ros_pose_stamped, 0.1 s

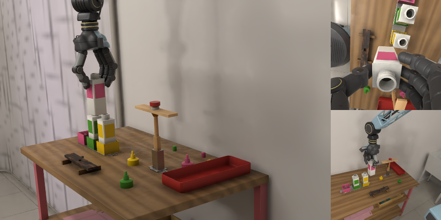R 657 376 280, 1 -1 -100, 97 25 0, 44, tips 0 -33 176, 30 31 178, 0 34 178, -30 32 178. Camera 165 -1229 516, 42 88 -21, 90 -44 -5
pose: {position: {x: 0.6572, y: 0.3759, z: 0.2804}, orientation: {x: 0.611, y: 0.792, z: -0.002, w: 0.005}}
gripper: {position: 0.0437}
thumb: {thumb_x: 0.0000, thumb_y: -0.0335, thumb_z: 0.1756}
index: {index_x: 0.0303, index_y: 0.0311, index_z: 0.1776}
middle: {middle_x: 0.0000, middle_y: 0.0335, middle_z: 0.1781}
ring: {ring_x: -0.0303, ring_y: 0.0320, ring_z: 0.1780}

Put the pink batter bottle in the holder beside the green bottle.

pose: {position: {x: 0.6618, y: 0.4293, z: 0.2897}, orientation: {x: 0.620, y: 0.785, z: -0.001, w: 0.005}}
gripper: {position: 0.0287}
thumb: {thumb_x: 0.0000, thumb_y: -0.0045, thumb_z: 0.1652}
index: {index_x: 0.0303, index_y: 0.0172, index_z: 0.1740}
middle: {middle_x: 0.0000, middle_y: 0.0164, middle_z: 0.1741}
ring: {ring_x: -0.0303, ring_y: 0.0169, ring_z: 0.1743}
